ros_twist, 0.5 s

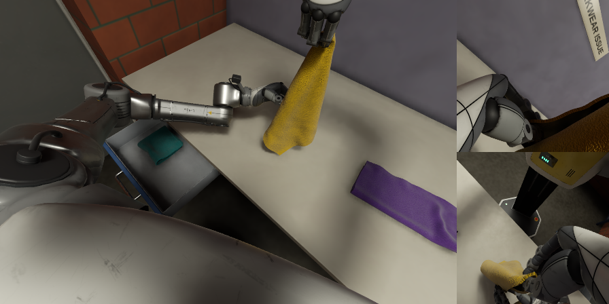R 545 -1 1238, 47 -9 -88, -86 19 -48, 0, tips 18 45 133, 24 61 136, 7 56 134, -11 53 131. L 606 -4 1002, -37 -93 0, -93 37 0, 0, tips 17 -42 136, 25 -54 136, 6 -55 137, -11 -52 132. Base. Head 22 58. Camera 120 27 1430, 49 20 -85, 37 -93 0

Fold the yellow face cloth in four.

right_twist: {linear: {x: 0.009, y: -0.030, z: -0.002}, angular: {x: -0.02, y: 0.04, z: -0.20}}
right_gripper: {position: 0.000}
right_thumb: {thumb_x: 0.000, thumb_y: 0.000, thumb_z: 0.000}
right_index: {index_x: 0.000, index_y: 0.000, index_z: 0.000}
right_middle: {middle_x: 0.000, middle_y: 0.000, middle_z: 0.000}
right_ring: {ring_x: 0.000, ring_y: 0.000, ring_z: 0.000}
left_twist: {linear: {x: 0.019, y: -0.006, z: 0.011}, angular: {x: 0.14, y: -0.07, z: 0.08}}
left_gripper: {position: 0.000}
left_thumb: {thumb_x: 0.000, thumb_y: 0.000, thumb_z: 0.000}
left_index: {index_x: 0.000, index_y: 0.000, index_z: 0.000}
left_middle: {middle_x: 0.000, middle_y: 0.000, middle_z: 0.000}
left_ring: {ring_x: 0.000, ring_y: 0.000, ring_z: 0.000}
cmd_vel: {linear: {x: 0.000, y: 0.000}, angular: {z: 0.000}}
head: {pan: 0.00, tilt: 0.00}
